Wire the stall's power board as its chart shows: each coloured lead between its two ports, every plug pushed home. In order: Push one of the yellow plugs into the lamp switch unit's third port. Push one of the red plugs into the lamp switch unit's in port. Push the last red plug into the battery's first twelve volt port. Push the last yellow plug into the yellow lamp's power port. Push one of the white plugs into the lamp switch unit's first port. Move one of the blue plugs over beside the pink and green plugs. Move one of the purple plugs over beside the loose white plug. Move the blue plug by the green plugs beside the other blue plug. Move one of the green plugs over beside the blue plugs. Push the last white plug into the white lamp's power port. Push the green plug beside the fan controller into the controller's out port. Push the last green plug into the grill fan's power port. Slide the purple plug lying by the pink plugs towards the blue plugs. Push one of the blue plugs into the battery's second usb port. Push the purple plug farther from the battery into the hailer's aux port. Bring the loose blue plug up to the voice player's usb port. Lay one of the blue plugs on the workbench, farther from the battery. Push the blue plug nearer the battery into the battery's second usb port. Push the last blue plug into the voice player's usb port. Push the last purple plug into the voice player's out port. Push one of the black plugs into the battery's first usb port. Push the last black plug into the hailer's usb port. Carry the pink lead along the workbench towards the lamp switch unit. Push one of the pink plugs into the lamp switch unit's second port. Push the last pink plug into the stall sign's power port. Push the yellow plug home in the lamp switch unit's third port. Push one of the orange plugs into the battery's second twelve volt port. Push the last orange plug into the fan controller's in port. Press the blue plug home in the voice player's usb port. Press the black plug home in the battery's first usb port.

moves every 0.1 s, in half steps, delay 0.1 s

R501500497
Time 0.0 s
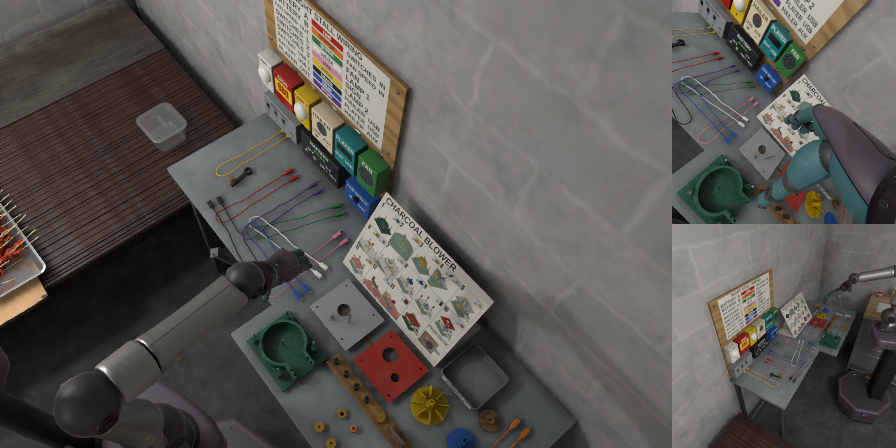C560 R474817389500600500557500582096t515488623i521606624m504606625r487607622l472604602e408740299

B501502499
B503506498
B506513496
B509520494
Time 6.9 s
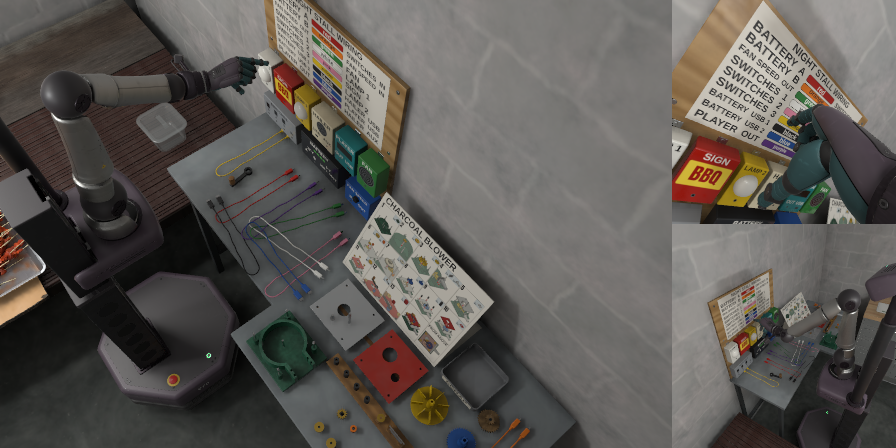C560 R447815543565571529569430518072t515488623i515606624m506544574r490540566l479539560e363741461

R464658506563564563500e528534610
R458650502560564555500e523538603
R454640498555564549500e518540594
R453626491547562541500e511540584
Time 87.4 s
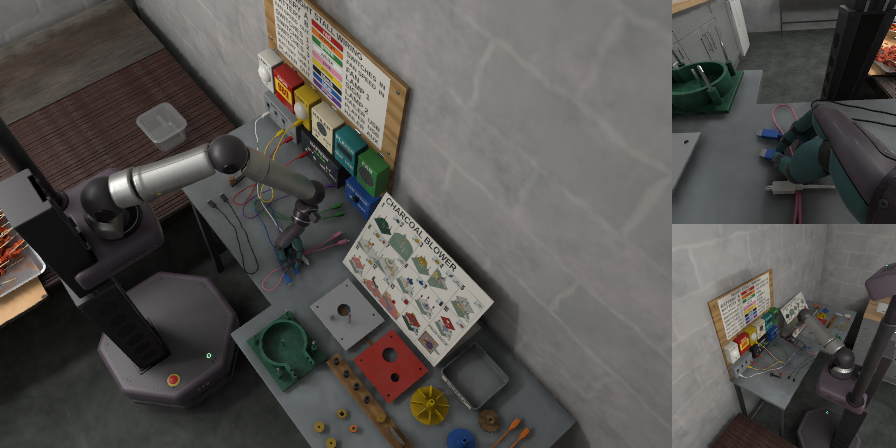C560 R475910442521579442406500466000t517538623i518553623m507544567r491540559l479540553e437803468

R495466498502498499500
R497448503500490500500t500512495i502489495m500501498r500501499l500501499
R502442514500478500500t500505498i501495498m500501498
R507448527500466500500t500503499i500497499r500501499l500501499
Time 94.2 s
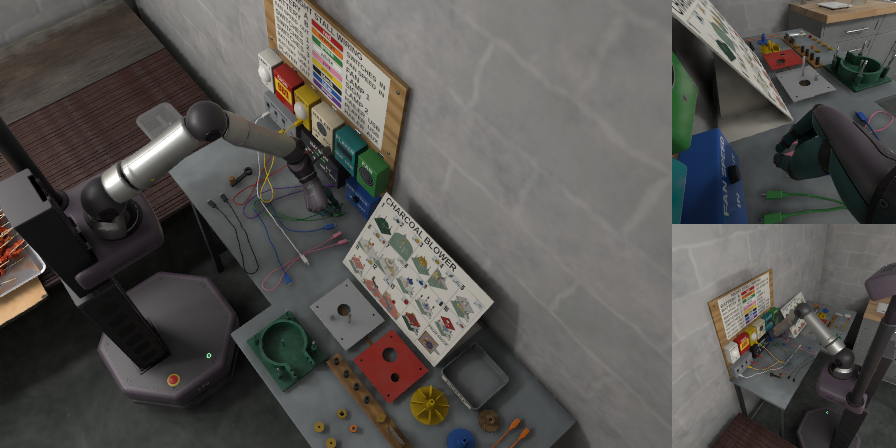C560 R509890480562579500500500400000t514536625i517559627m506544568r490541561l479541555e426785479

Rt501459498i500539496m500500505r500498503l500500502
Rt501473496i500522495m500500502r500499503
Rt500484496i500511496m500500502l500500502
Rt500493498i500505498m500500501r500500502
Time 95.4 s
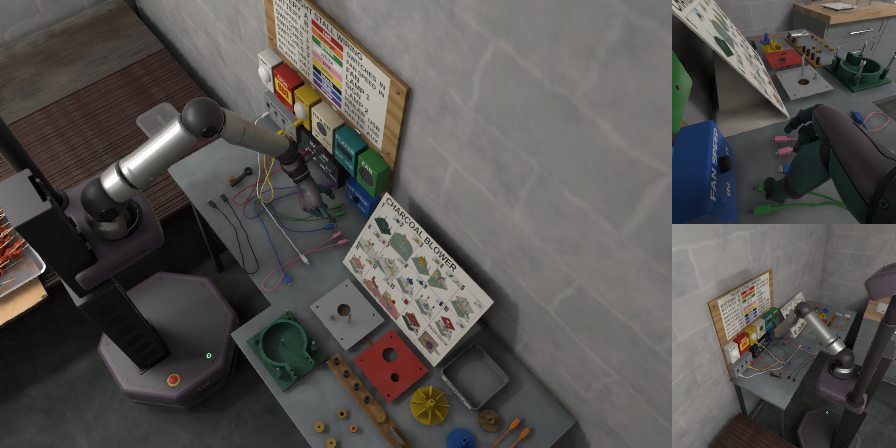C560 R503890482561579503505499400045t515506621i515588623m506543574r491541566l479539560e424782480

R376504534497468503500t501511487i501491487
R371504534497468503500t501512492i501491496
R371506534497466503500t500510497i501489499
R405514542497466503500t500505500i500500499
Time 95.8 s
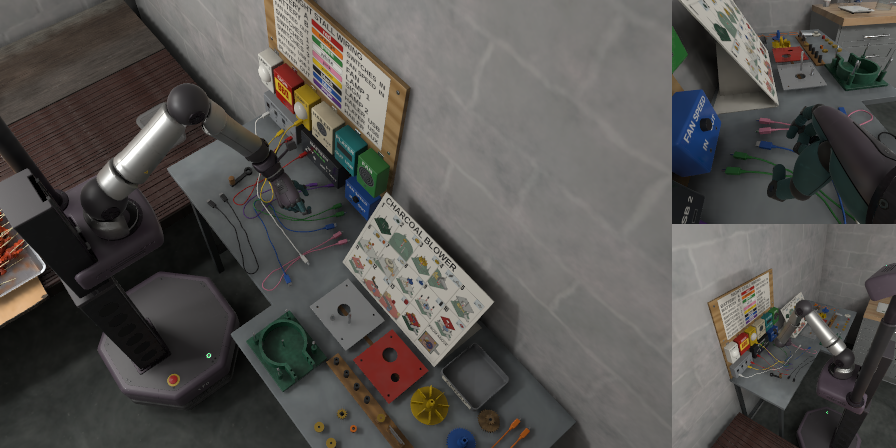C560 R484891488559580511522498402021t517521607i517572608m506543574r491541566l479539560e416775483

R455528553497466503500t500503499i500499499m500500499r499500499l500500499
R510542565495468504500t501500500i500496501m499500500r499500500l501500500
R550554572495468504500t501501500i501496501m500500501
R572556574494468502500t500503500i500496500m500500501r500500501
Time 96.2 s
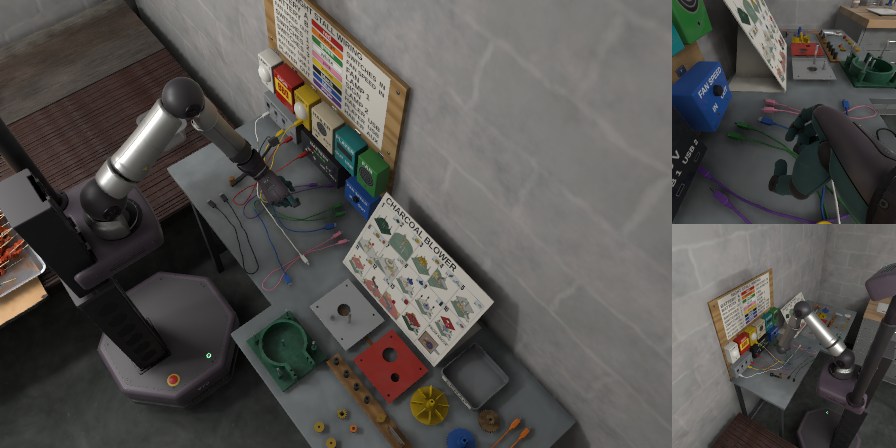C560 R477896497554581520539496408015t517525606i517567608m506543574r490540565l479539559e413774488

R579558575496468502500t500501499i500498499
R571550566496470502500t500505498i501494497m500500497r500500498l500500498
R559540553498476501500t500502500i500499500m500500499r501500500l499500500
R540526533498484501500t500503499i500497499m500500499r500500499l500500499
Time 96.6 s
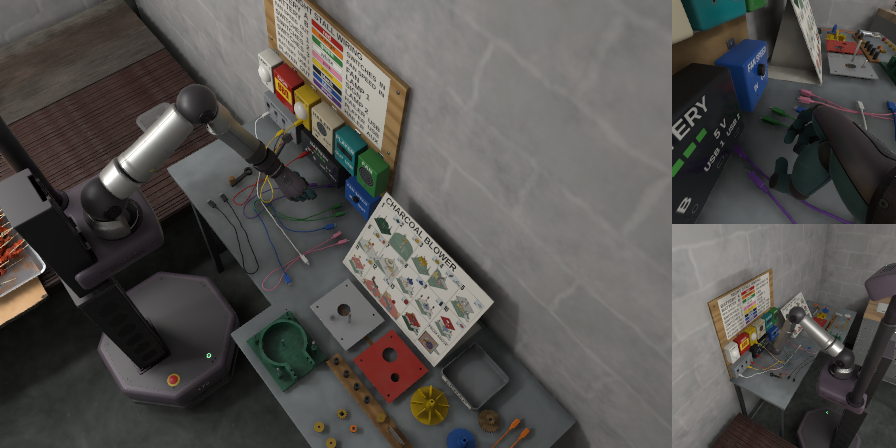C560 R489905509549583526554495416009t517529605i518563606m506543573r490540565l479539559e419784492

Rt500498501i500501501m500500502r500500501l500500501
Rt500499501i499502501
R503500501
hold
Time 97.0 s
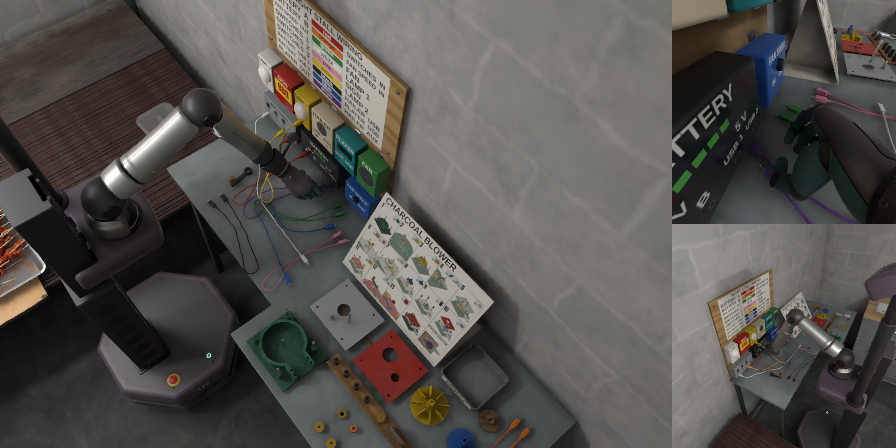C560 R492907512548583528558494419010t517529606i518565607m506543574r490540566l478539559e421789493

hold
R500500500
R510508509
R524518520502500499500
R535528527
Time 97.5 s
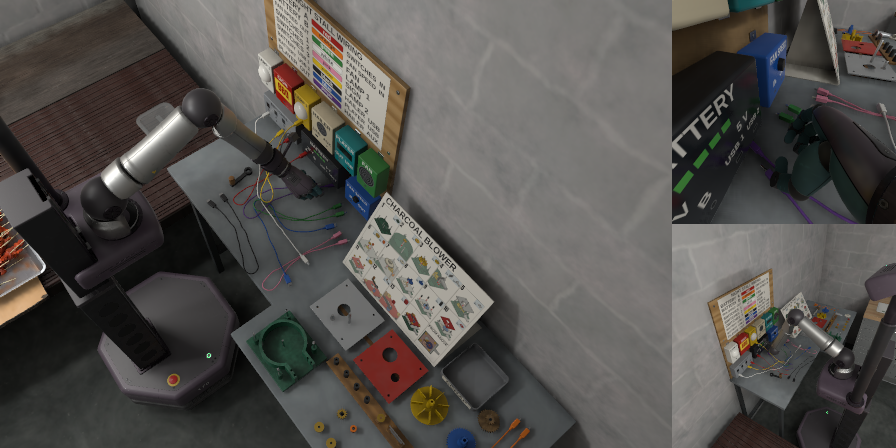C560 R493908512548583528558494419010t517529606i517565608m506543575r490540566l478539559e421789493

R538532530503500501500
R532534524
R522530517
R512522508
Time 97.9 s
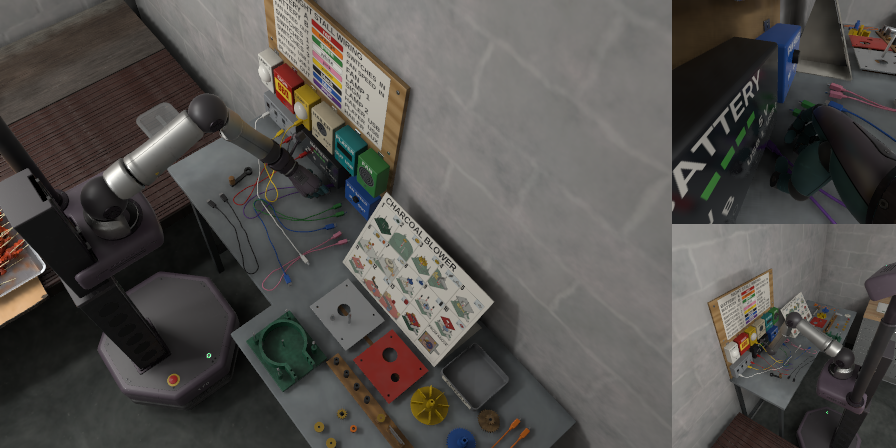C560 R498913517547583529558495419010t517529606i517565608m506543575r490540566l478539559e424796494

hold
hold
hold
hold
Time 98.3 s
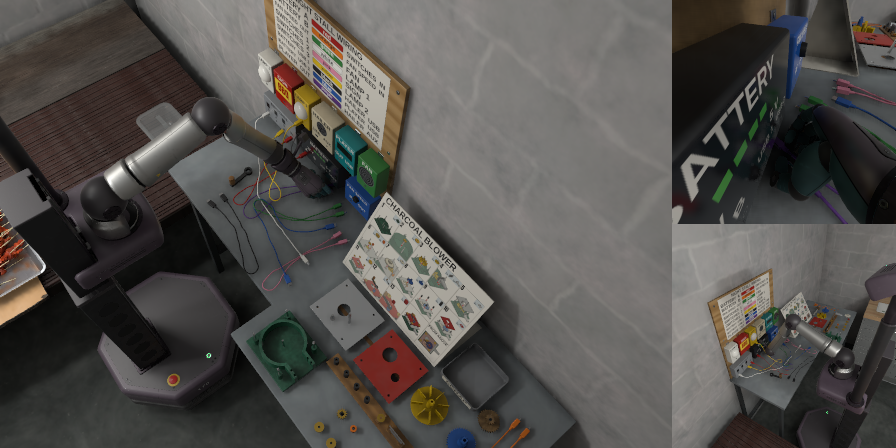C560 R500915518547583529558496419010t517529606i517565608m506543575r490540566l478539559e425799495

Rt500504500i500495500
hold
Ri501495500
Rt500502501i501495500
Rt500502501i501495500
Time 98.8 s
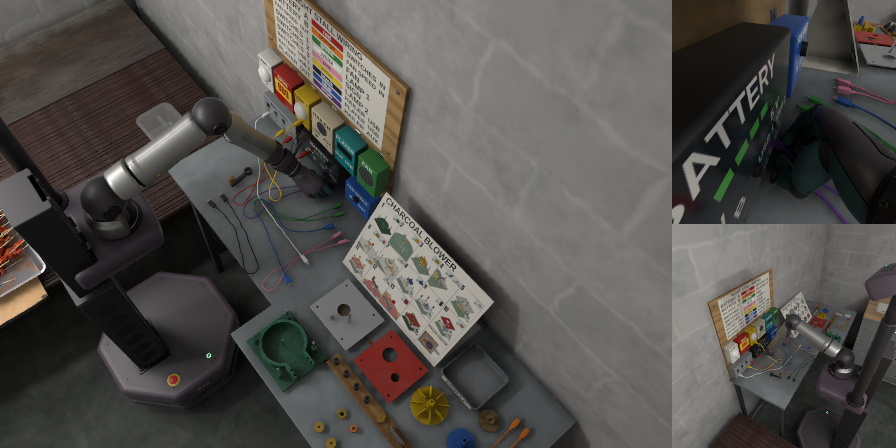C560 R500915519547583530558496419004t518532606i518561608m506543575r490540566l478539559e425799495

Rt499498501i500495500
Rt499497500i500495500
Ri500495499
Rt500503499i501497498m500500499
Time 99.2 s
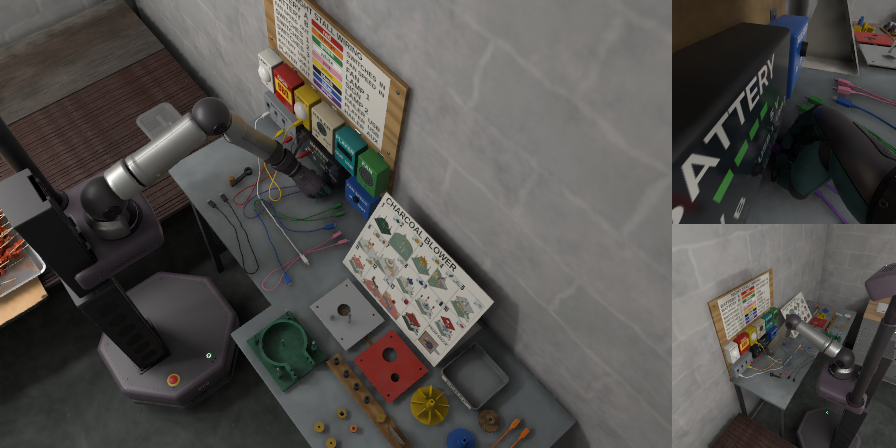C560 R500915518547583529558496419001t518533606i519555608m506543574r490540566l478539559e425799495

Rt500507498i501495496m500500497r500500497l501501498
Rt500510496i501493495m500500497
Rm500500497r500500497l501501497
Rt500510496i502491495m500500497r500500497
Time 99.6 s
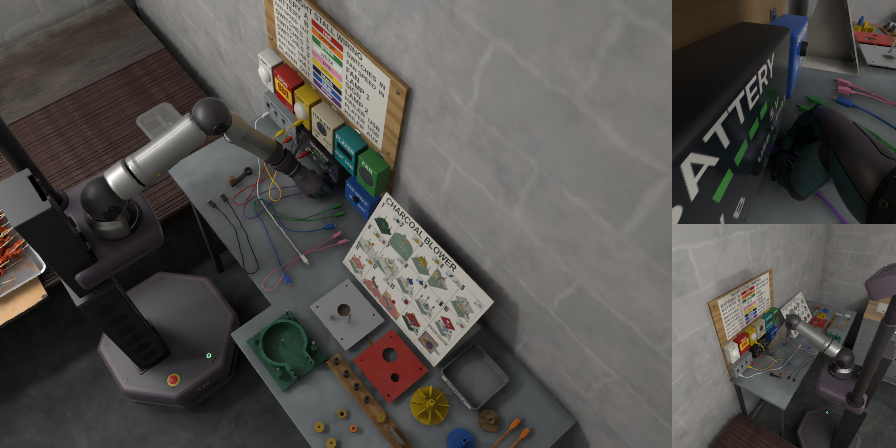C560 R500915518547583529558496419000t518534606i519553608m506543572r490540564l479540558e425799495

Rm500500497r500500497l500500498
Rm500500497r500500497l500500498
hold
Rt500510495m500500497r500501497l500501498
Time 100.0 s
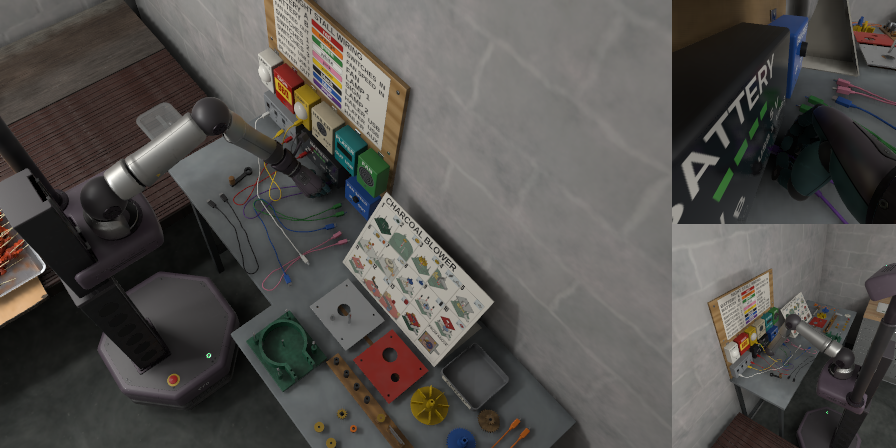C560 R500915518547583529558495419000t518535606i519553608m506543568r490540560l479540554e425799495

hold
Ri502490494m500500497r500501498l500501498
hold
R498500490500502500500m500501498r499501499l500501498
R490500476500504500500
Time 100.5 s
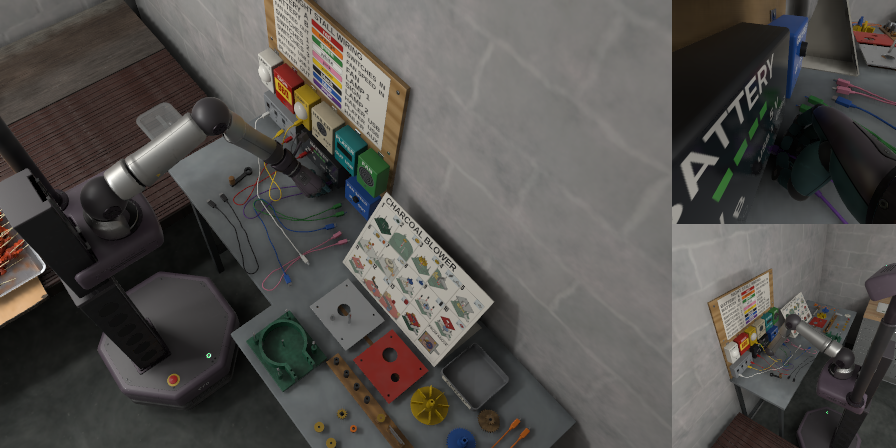C560 R500915518547583529558495419000t518535606i519554608m507543564r490541557l478541552e425799495

R485498463
R480498452500506500500m500501499r500501499
R480490448500508500500
R481480445500514500500
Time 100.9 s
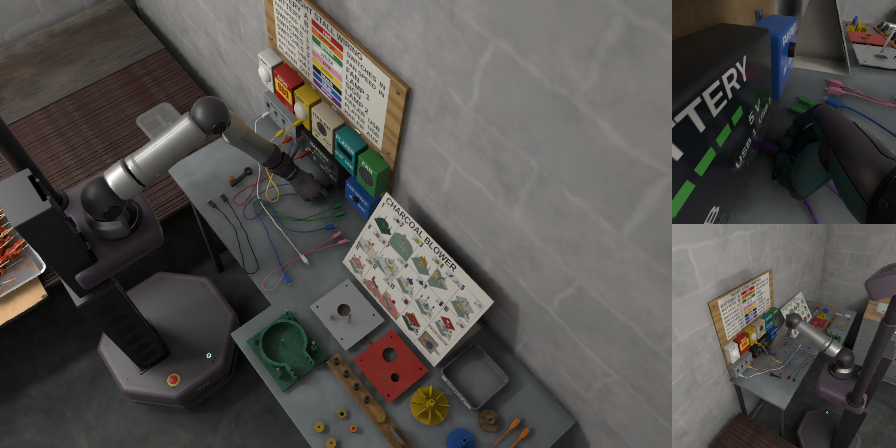C560 R498915513548583528556495417000t518535606i520553609m506545563r490543556l478542551e425798494

R486460445500520500500t501507497i501493496
R489440446500528500500t500505498i500495497
R493428447500534500500m500500501
R495428441500540500500
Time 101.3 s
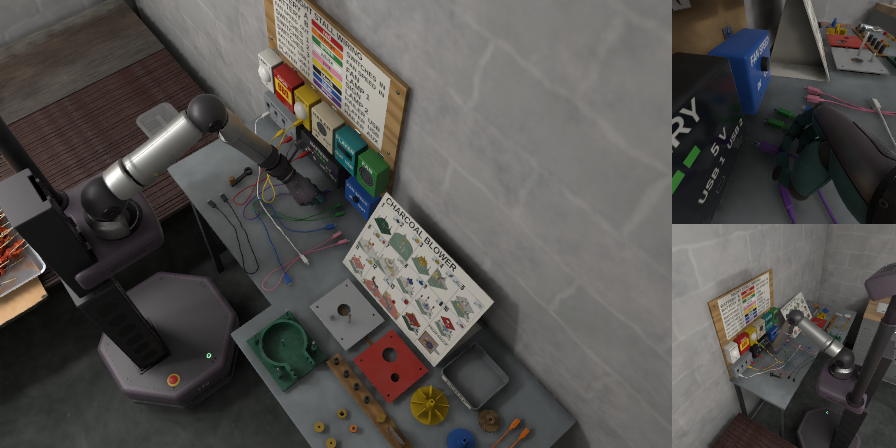C560 R496909505551583523547495412000t518535606i519553609m506545562r490543556l478542551e424792491

R496438432500542500500t501506497i502494496
R495452424498544501500i502493496
R493464416498544501500t501508496i501492495
R492472412500544500500t500507497i500493495
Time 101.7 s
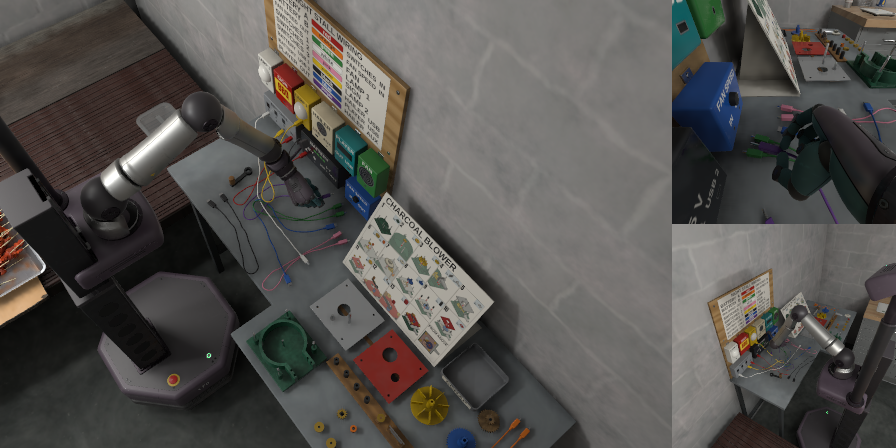C560 R495900494555583510526495403000t518535606i520554609m506545563r490543556l478542551e422785486

R492478412500544500500t500505498i500495496
R492484412500544500500
R491496417500544500500i501496498
R490512420501544502500r500500501l500499501
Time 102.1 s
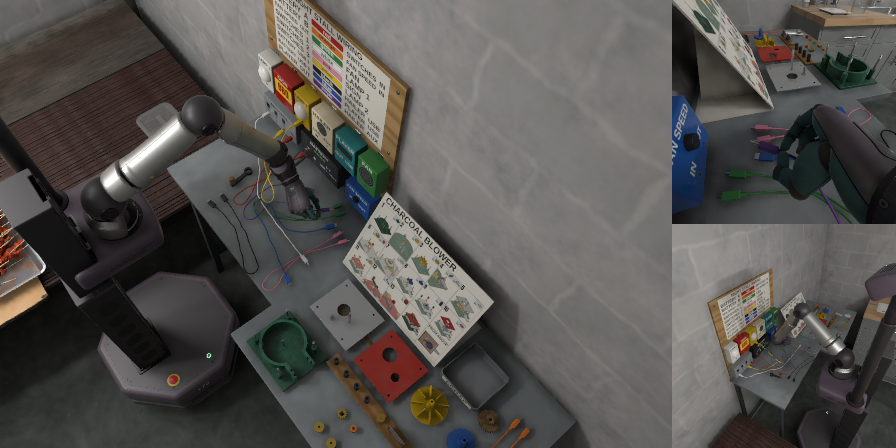C560 R494896480556583497502495400000t518536606i519552608m506545563r490543556l478542551e424783482

R488532425501542502500
R488546429500542500500
R486556434500540500500
R487560436500540500500
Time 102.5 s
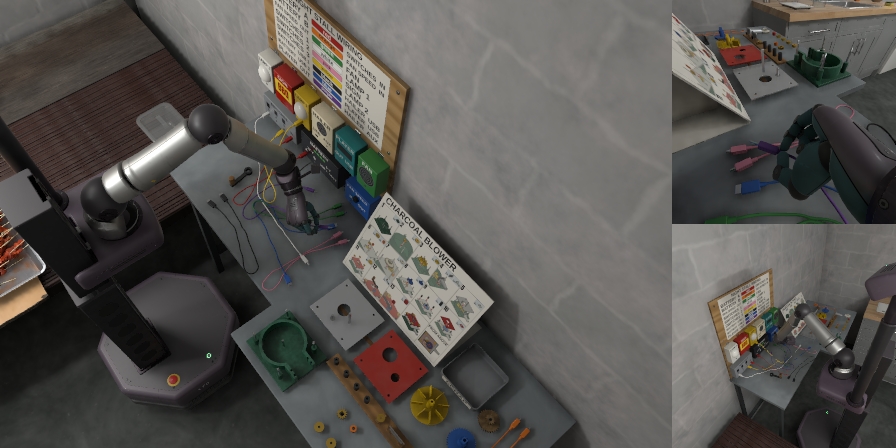C560 R493901468553583485479496402000t518536606i519552608m506545563r490543557l478541552e427786478

R489558446500532500500e528556495
R491552458500524500500
R495544472500516500500
R497536482500510500500
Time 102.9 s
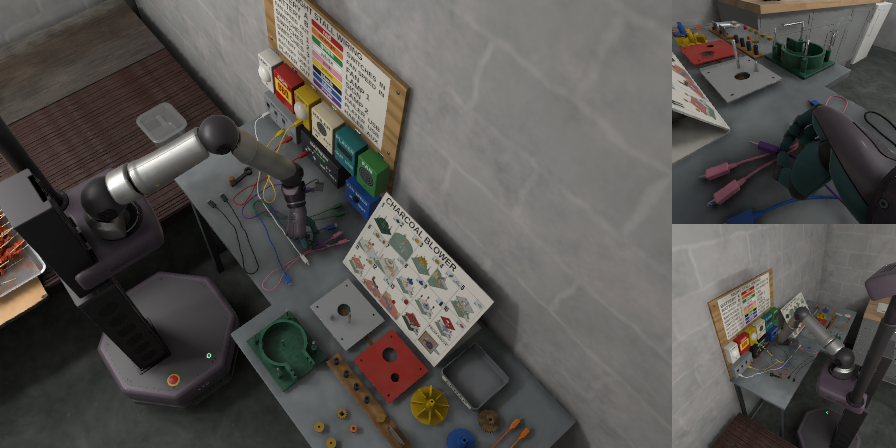C560 R491910459550583476463495407000t518536606i519552608m506545563r490543557l478541552e432795477

R497528488
hold
hold
hold
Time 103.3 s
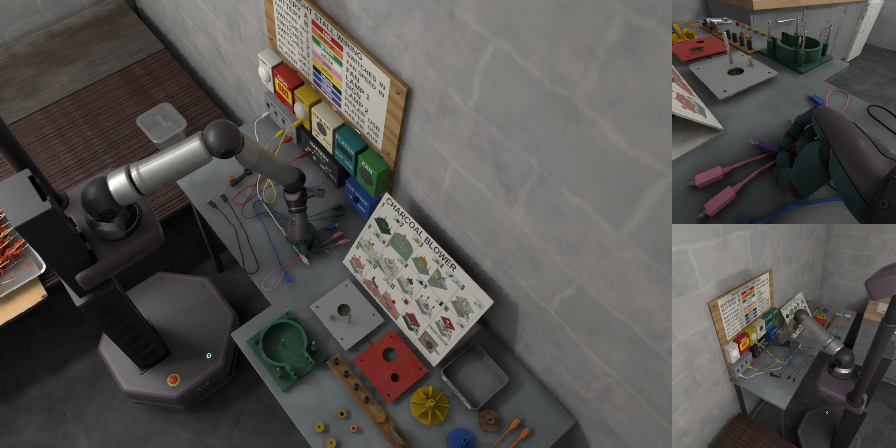C560 R491914458549583474460495409000t518536606i519552608m506545563r490543557l478541552e434799477

Rt501506497i501495497
Rt501507497i501494497r500500499
Rt501508496i501493496l501501499
Rt500504498i500496498
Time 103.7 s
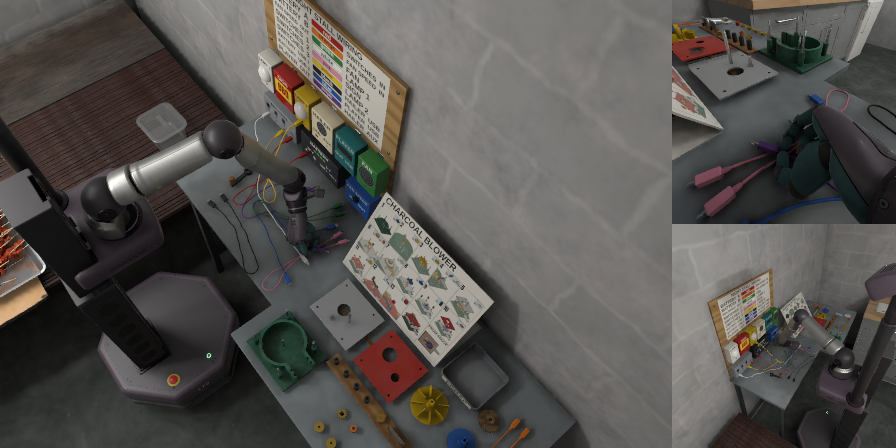C560 R491914458549583474460495409000t518536606i520552608m506545563r490543556l478541552e434800477

Rt499500500i500500499r500500501l500500501
Rt500498500i500502500r500500501l500499501
R500500500t500495501i500505500
Rt500489500i499514500m500499503r500500502l500499501
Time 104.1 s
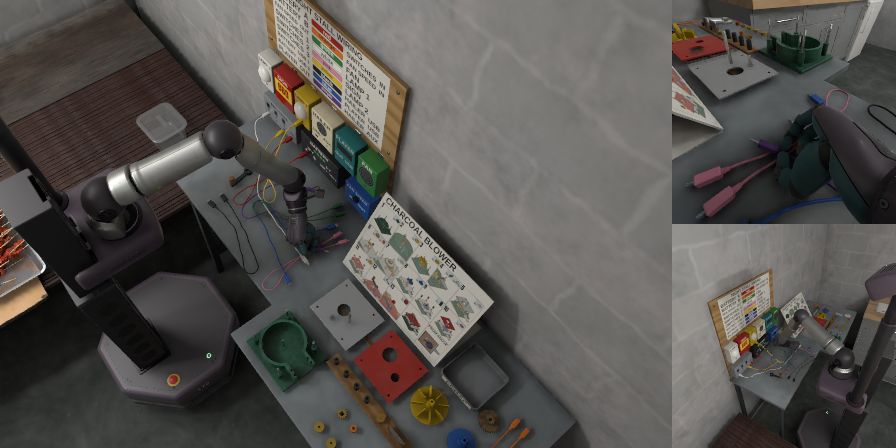C560 R491915457549583474460495409000t518535606i519553608m506545563r490543557l478541552e434800477

Rt499487501i498513500m500499506r500500503l501499504
R498486501t499492500m500498507r500500504l501499503
R497462499t499500500m500500506r500498506
R500450504502492499500t500503500m500500505r500498504l501498503
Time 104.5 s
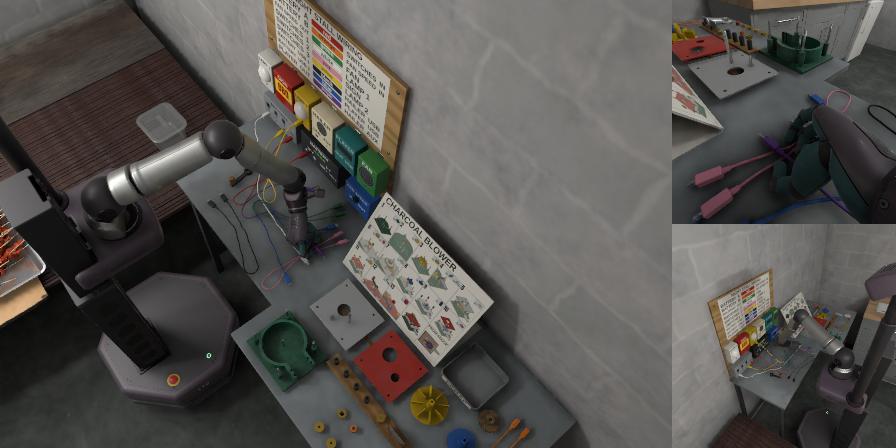C560 R491914458549583474460495409017t517523607i518567608m506543570r490542561l478540555e434800477

R502452514502478499500r500498503
R504468524500466500500t501502500r500500502
R505482533500456500500t500501500l500500501
R506492536500452500500r500500501
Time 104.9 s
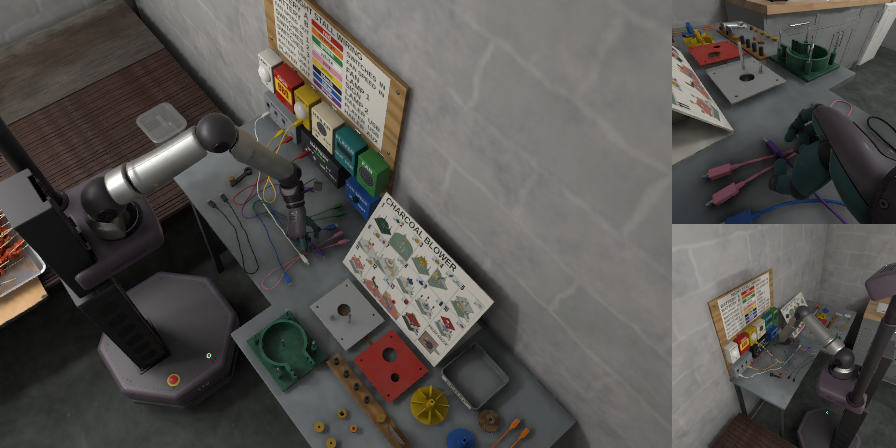C560 R492907460552583480471496404014t517526607i517567608m506544574r490540565l479538558e431793476

R507498538499450498500l500501501
R506500536499450498500
R507500538499450498500l500501501
R506500536500452500500
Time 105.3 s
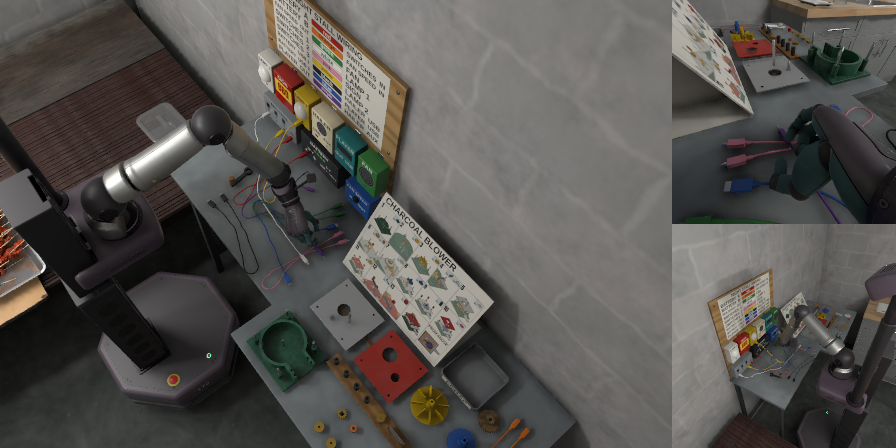C560 R493907467556583495497496400014t517527607i517567608m506544574r490540566l479539559e428789479

R506500536500452500500
R507500532500456500500
R504500526500464500500
R502500516500476500500
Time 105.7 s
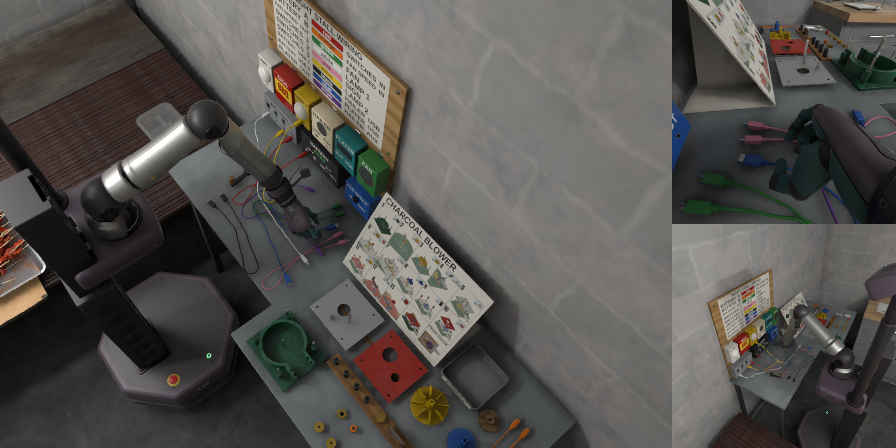C560 R495907473555583509522495403014t517527607i517567608m506544574r490540566l479539559e426787482

R499500509500486500500
hold
hold
hold
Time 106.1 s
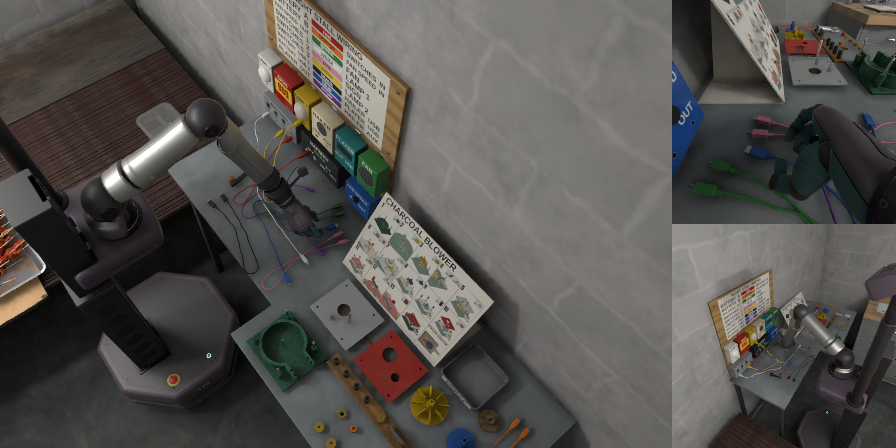C560 R495907475554583513530495405014t517527607i517567608m506544574r490540566l479539559e425786482

hold
R515508505
R532516508500498500500
R545526514500496500500
R547532515
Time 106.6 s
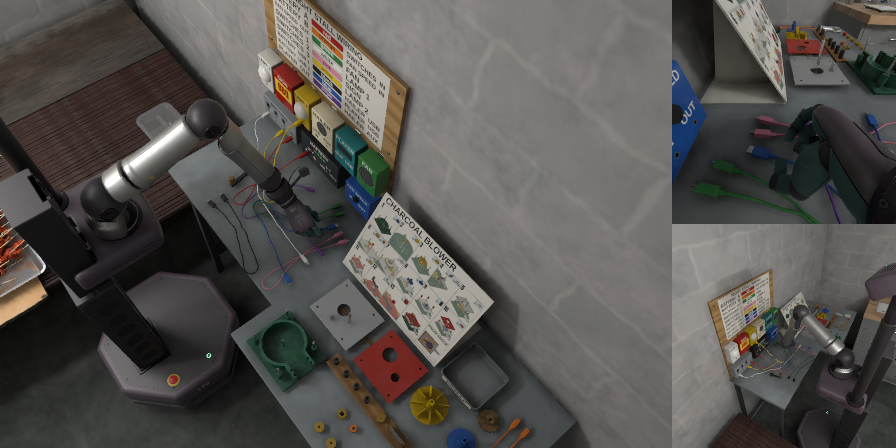C560 R497908476554583513531495405014t517527607i517567608m506544574r490540566l479539559e426788482

R538534512500496500500
R525532509
R513522505
hold
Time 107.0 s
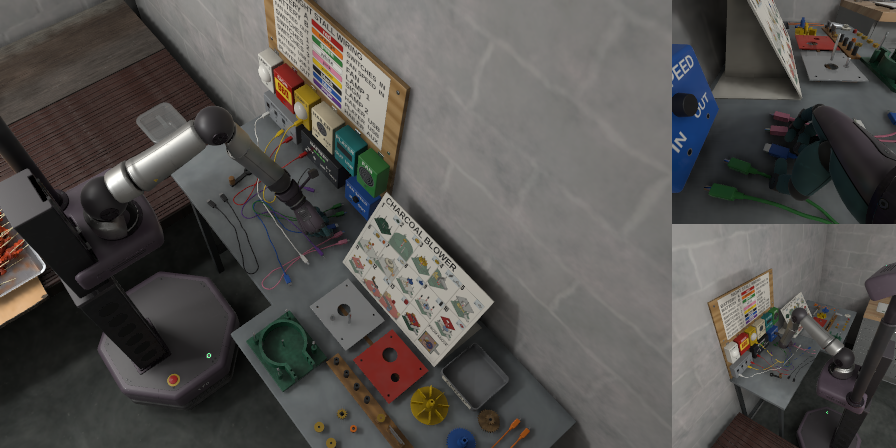C560 R503913478554583514533495406014t517527607i517567608m506544574r490540566l479539559e429794483

hold
hold
hold
Rt500505500i500495500
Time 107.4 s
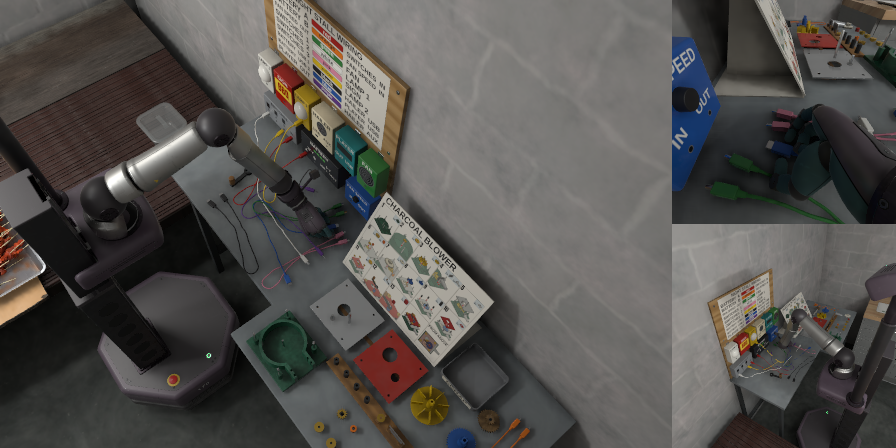C560 R504915478554583515533495406013t517527606i517567608m506544574r490540566l479539559e430796483

hold
Ri501495500
Rt500503500i500495500
Ri500495500
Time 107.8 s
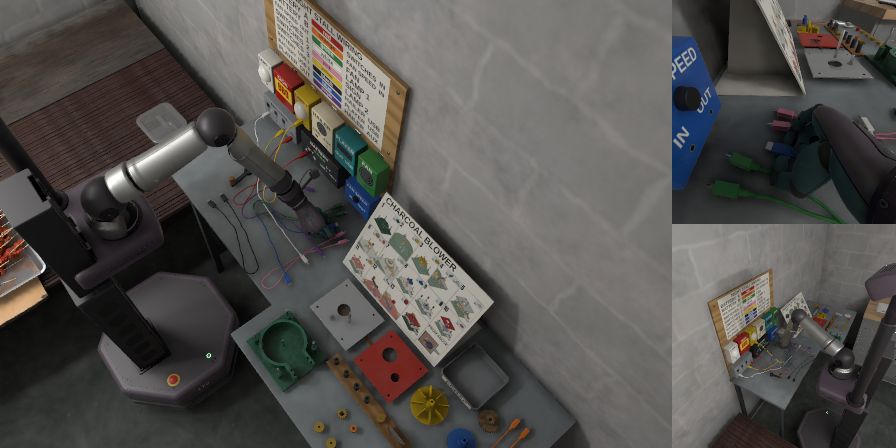C560 R504915479554583515533495406007t517530607i518562608m507544574r490540566l479539559e430796483

Rt500502500i501495500
Rt500501499i500497499
Rt501507497i502492496m500500498r500500498l500500498
R498500496t501512494i502488493m500500497r500500497
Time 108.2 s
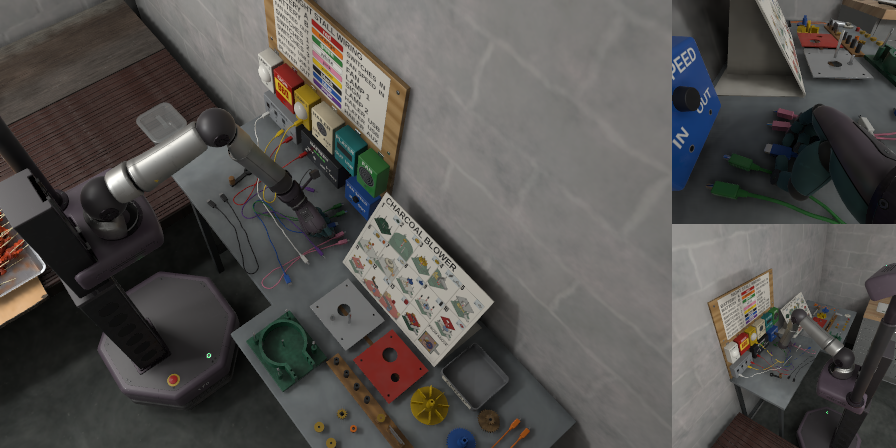C560 R504915478554583515533495406005t518531607i518559608m507544574r490540566l479539559e430796483

Rt501510496i502491495m500500497r500500497l501500497
Rt500511495i502489494m500500497r500500497
Rt500507497i502492497m500500497r500500497l501501498
Rt500506497i502493497m500500497r500500497l501501498
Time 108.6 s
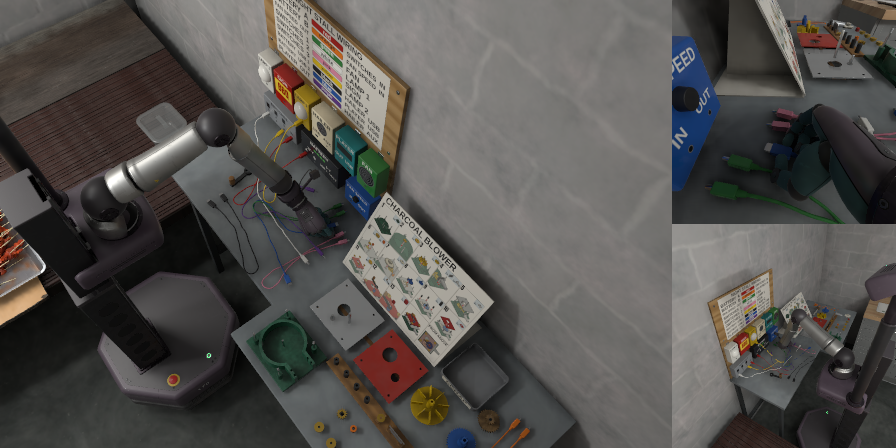C560 R504915478554583514533495406004t518532607i518559608m507544570r490540562l479539556e430796483

Rt500508496i502492496m500500497r500500497l500500498
Rt500507497m500500497r500500497l500500498
Rm500500497l500500498
R503494503500504500500m500500497r500501498l500501498
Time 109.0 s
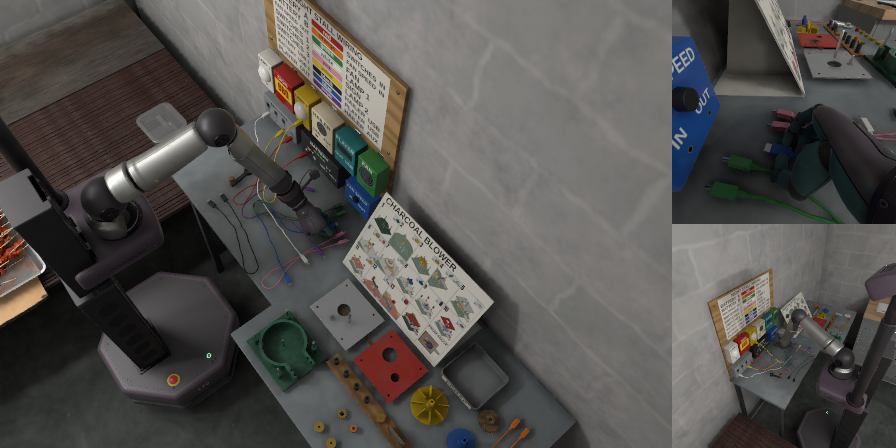C560 R504915478554583514533495406004t518532607i519558609m507544566r490540559l479540553e430796483

R511486511500512500500m500501498
R517474519500520500500
R520460526500524500500m500501499r499501499l500501499
R515440531500522500500
